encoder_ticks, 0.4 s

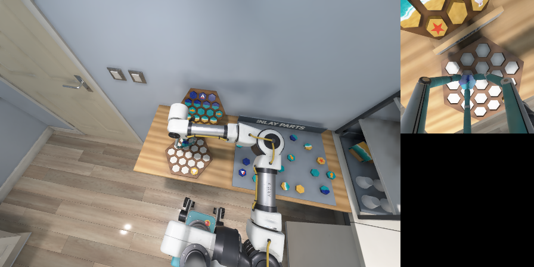R joints 110 -1 -88 99 104 -90 -115, 469 198 63, 0 -1 -100, -82 -57 0, 35, tips 0 -23 199, 21 12 199, -21 12 199. Torso joints 269. Base. Camera 134 15 876, 46 12 -88, 26 -97 0
3298,2041,1045,3170,3228,1022,738,35,0,-23,199,21,12,199,-21,12,199,269,0,0,2048

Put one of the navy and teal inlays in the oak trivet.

3279,2046,1034,3177,3214,1036,738,20,0,-14,196,8,5,195,-8,5,195,269,0,0,2048
